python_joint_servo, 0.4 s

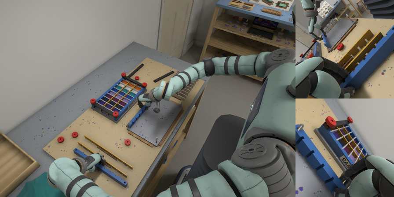R joints 62 21 -65 90 55 -102 102, 509 9 57, 2 -9 -100, 100 9 1, 9, tips 13 29 104, 17 51 106, 3 51 105. L joints 48 59 -50 56 148 -91 -71, 499 364 33, 0 -8 -100, -1 100 -8, 10, tips 15 -34 103, 21 -56 106, 6 -56 106. Torso joints 297. Base. Camera 195 530 784, 34 -59 -73, -84 -54 5
right.servo_j([1.083, 0.361, -1.139, 1.578, 0.961, -1.781, 1.780])
right.gripper.move(0.009)
right.move_thumb(0.013, 0.029, 0.104)
right.move_index(0.017, 0.051, 0.106)
right.move_middle(0.003, 0.051, 0.105)
left.servo_j([0.844, 1.037, -0.881, 0.980, 2.582, -1.591, -1.236])
left.gripper.move(0.010)
left.move_thumb(0.015, -0.034, 0.103)
left.move_index(0.021, -0.056, 0.106)
left.move_middle(0.006, -0.056, 0.106)
torso.move(0.297)
base.move(0.000, 0.000, 0.000)

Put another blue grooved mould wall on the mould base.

right.servo_j([1.076, 0.355, -1.147, 1.563, 0.944, -1.763, 1.773])
right.gripper.move(0.000)
right.move_thumb(0.015, 0.040, 0.100)
right.move_index(0.017, 0.043, 0.103)
right.move_middle(0.003, 0.047, 0.104)
left.servo_j([0.844, 1.038, -0.881, 0.982, 2.583, -1.591, -1.235])
left.gripper.move(0.000)
left.move_thumb(0.015, -0.045, 0.098)
left.move_index(0.020, -0.051, 0.105)
left.move_middle(0.005, -0.051, 0.104)
